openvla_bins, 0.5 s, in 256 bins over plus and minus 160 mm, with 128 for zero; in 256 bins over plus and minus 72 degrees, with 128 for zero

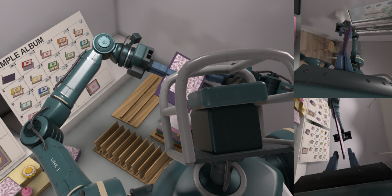R 174 -76 1073, -97 -19 -17, 24 -37 -90, 30. L 69 -68 1042, 93 37 8, 23 -38 -90, 2. Base. Camera 1037, 0 -71 -70

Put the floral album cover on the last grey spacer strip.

128 128 128 128 128 128 0 128 128 128 128 128 128 0 128 128 128
